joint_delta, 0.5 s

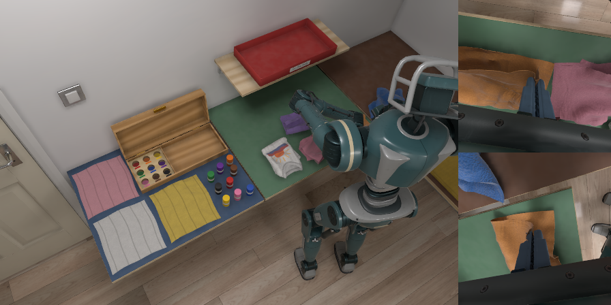R joints 50 51 -87 109 43 -61 -39, 412 -198 50, 27 9 -96, -92 -27 -28, 2. L joints 73 8 -118 99 56 -70 120, 349 -1 47, 18 5 -98, -27 96 0, 2. Torso joints 463. Base. Camera -598 735 1570, 53 -10 -84, -17 -99 2

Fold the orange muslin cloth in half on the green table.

R489511499502479518505498 L497482490483498504509503 B500500500
